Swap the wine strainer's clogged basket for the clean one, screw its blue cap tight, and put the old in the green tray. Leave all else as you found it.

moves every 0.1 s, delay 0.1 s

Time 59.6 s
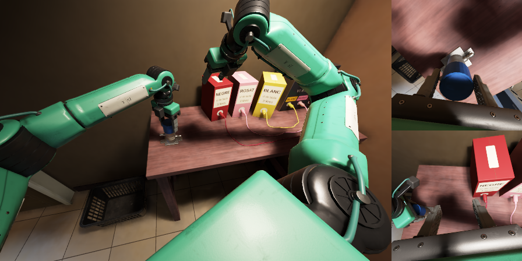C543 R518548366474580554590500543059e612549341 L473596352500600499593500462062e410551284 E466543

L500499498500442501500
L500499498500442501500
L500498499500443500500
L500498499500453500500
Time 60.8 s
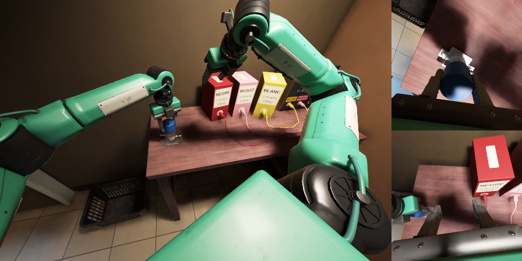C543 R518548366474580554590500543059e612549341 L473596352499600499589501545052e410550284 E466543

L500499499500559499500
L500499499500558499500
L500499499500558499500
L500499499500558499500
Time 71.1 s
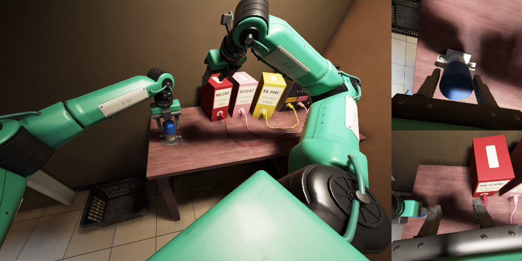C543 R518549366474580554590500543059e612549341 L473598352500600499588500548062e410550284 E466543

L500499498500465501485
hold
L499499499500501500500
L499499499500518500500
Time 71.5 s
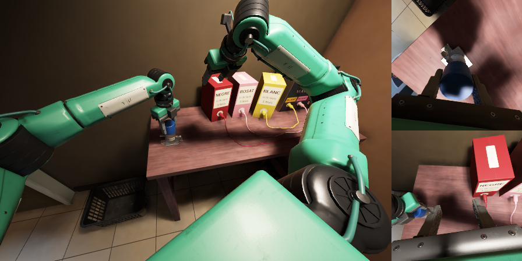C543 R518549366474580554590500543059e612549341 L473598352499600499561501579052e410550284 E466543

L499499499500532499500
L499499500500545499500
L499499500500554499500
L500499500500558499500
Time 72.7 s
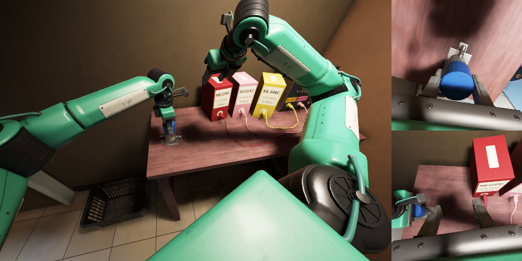C543 R518549366474580554590500543059e612549341 L473598353499600500526500403052e410551284 E466543

L501499499499559499500
L501499499499558499500
L501499498499558499500
L501499498499559499500
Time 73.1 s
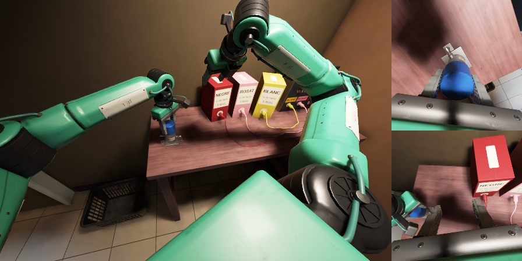C543 R518549366474580554590500543059e612549341 L473598353499600500432500427052e410552284 E466543

L500499498499559500500
L500499498499558500500
L500499498499556500500
L500499498499547500500
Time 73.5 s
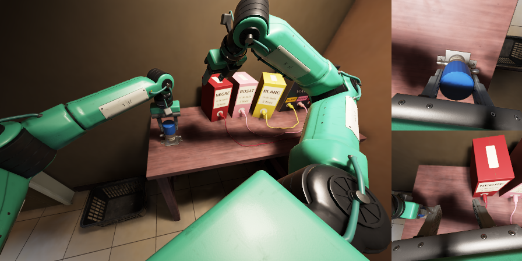C543 R518549366474580554590500543059e612549341 L473598353500600500400500507052e410552284 E466543

L500499498499535500500
L500499498499520500500
hold
hold
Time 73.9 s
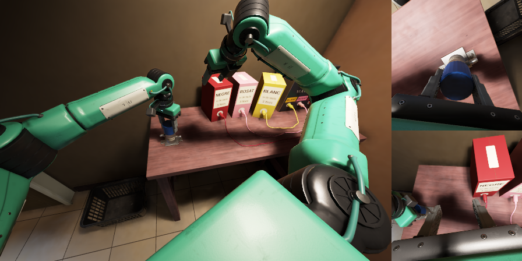C543 R518549366474580554590500543059e612549341 L473598353500600500412500548052e410552284 E466543

hold
L499499498499497500510
L499499498500493500500e503504502
L499499498500484500500
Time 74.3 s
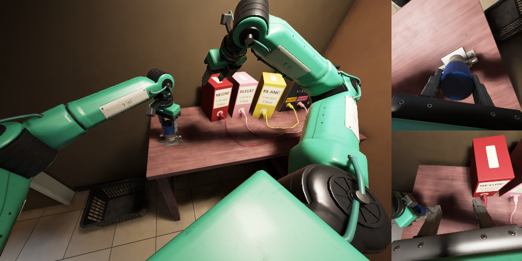C543 R518548366474580554590500543059e612549341 L473598352500600500411500546062e410553284 E466543

L500499498499473500500
L500498499499461500500
L500499498500453501500
L499499498500450501500
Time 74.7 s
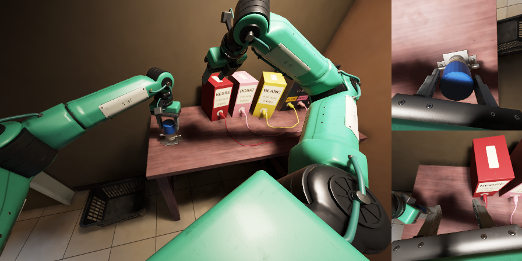C543 R518548366474580554590500543059e612549341 L473597352500600499400500509062e410552284 E466543

L499499499500450500500
L500499499500449500500
L500499498500449500500
L500499498500449500500
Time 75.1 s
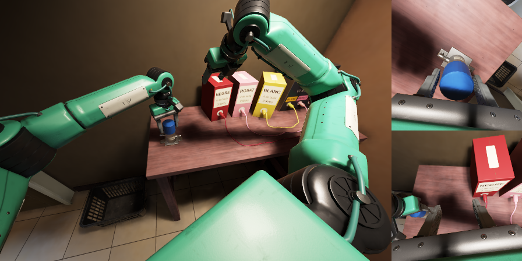C543 R518548366474580554590500543059e612549341 L473597352500600499422499437062e410551284 E466543

L500499499500449500500
L500499499500450500500
L500499499500451501500
L499499498500459501500
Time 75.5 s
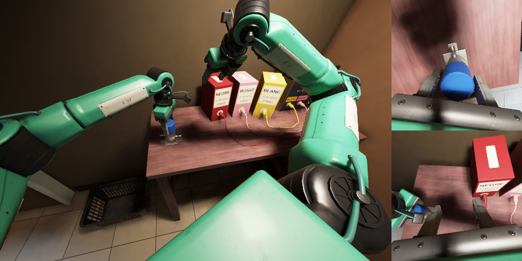C543 R518548366474580554590500543059e612549341 L473597352500600499489499401062e410551284 E466543

L500499498500470500484e501503501
hold
L500499499501501500500
L500499499500515500500
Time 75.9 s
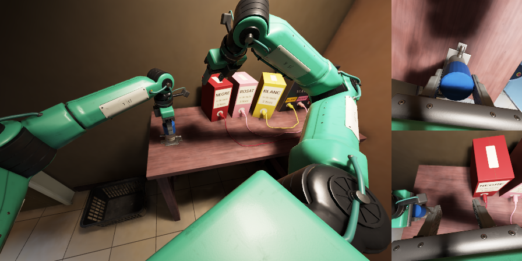C543 R518549366474580554590500543059e612549341 L473598352500600499534499406052e410552284 E466543

L500499499500527500500
L500499499501538499500
L500499499501547499500
L500499499501550499500
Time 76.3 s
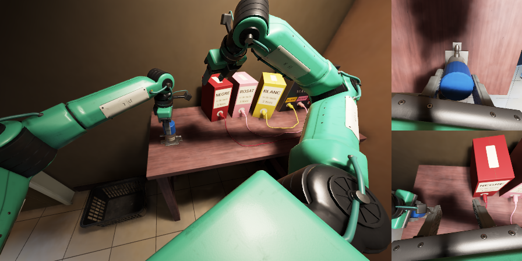C543 R518549366474580554590500543059e612549341 L473598352499600499488499401052e410552284 E466543

L500499499500551499500
L501500498500553500500
L500500499500554500500
L500499499500553500500
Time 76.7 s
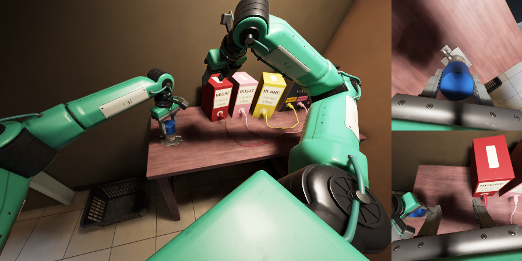C543 R518549366474580554590500543059e612549341 L473598353499600500424499435053e410552284 E466543

L500499499500553500500
L500499498500545500500
L500499498500537500504
L500499498500527500500
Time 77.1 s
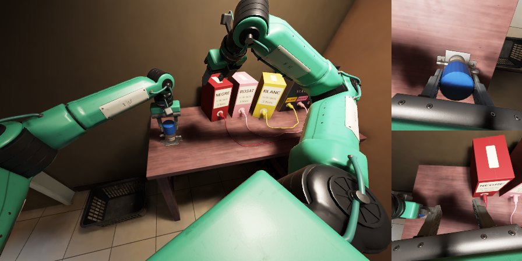C543 R518549366474580554590500543059e612549341 L473598353499600500400499497052e410552284 E466543

L500499498500519500500
L500499498500513500500
hold
hold
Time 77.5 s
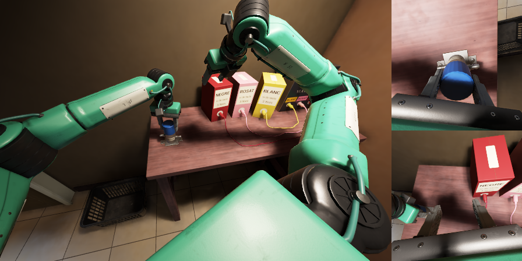C543 R518549366474580554590500543059e612549341 L473598352499600499401499516053e410552284 E466543

hold
hold
L500499498500503500522
hold
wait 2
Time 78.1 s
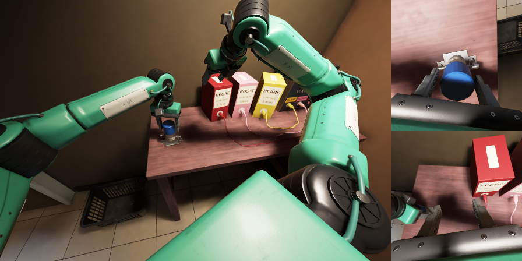C543 R518549366474580554590500543059e612549341 L473598352499600499402499518074e410552284 E466543

L499497499
L499492499
L500482498
L500472498501498499500
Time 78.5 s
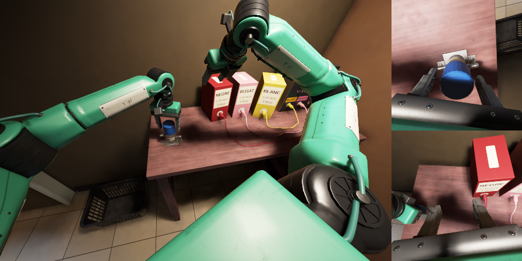C543 R518549366474580554590500543059e612549341 L473596352499600499402499519074e410550284 E466543

L499469494506490498500e490490494
L497471486514479496500
L496477481519471493503
L496481479520468490500
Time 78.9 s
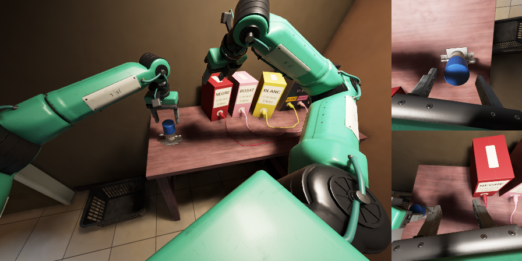C543 R518548366474580554590500543059e612549341 L473583349502599514400503497075e399545278 E466543

L498486479519469488500
L498487480518471486500
L498489482516474485500
L498490484513479485500e481513487
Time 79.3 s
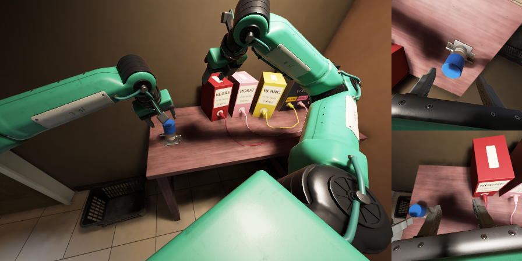C543 R518548366474580554590500543059e612549341 L472577341506591542411524461077e389545272 E466543

L498492487509485488503
L498495492506490493500
L499497495503495496500
hold
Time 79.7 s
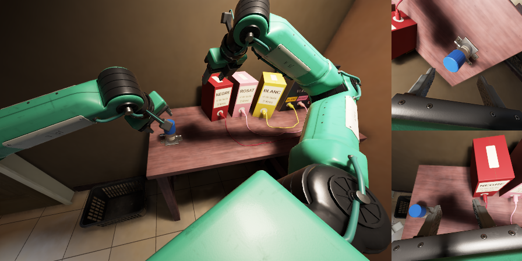C543 R518548366474580554590500543059e612549341 L471574336509581558430546446080e382549267 E466543

hold
L500499499
hold
hold
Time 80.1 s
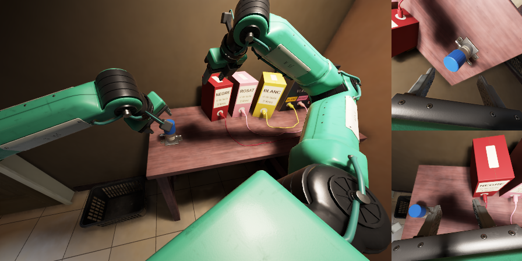C543 R518548366474580554590500543059e612549341 L471574336510581558430547446080e382549267 E466543

hold
hold
hold
hold
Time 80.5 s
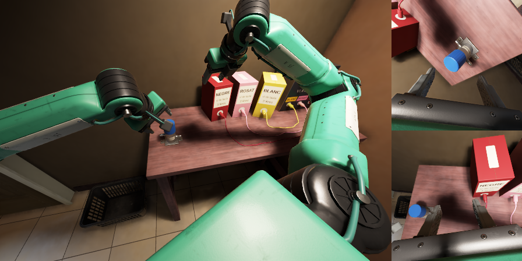C543 R518548366474580554590500543059e612549341 L471574336510581558430547446080e382549267 E466543

hold
hold
hold
hold
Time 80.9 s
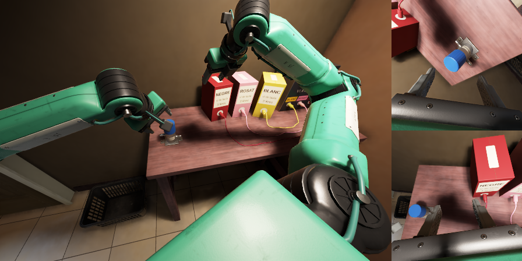C543 R518548366474580554590500543059e612549341 L471574336510581558430547446080e382549267 E466543

done
